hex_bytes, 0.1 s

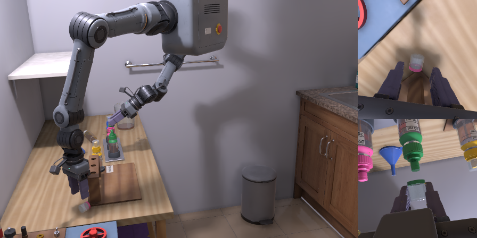R -330 533 1617, -81 56 -17, 21 0 -98, 29. L -369 637 1141, 3 100 3, -77 0 64, 46. Base. Camera 717, -1 31 95, 100 3 0

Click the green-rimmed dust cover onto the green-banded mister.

800800800800800800FFF800800800800800800819800800800
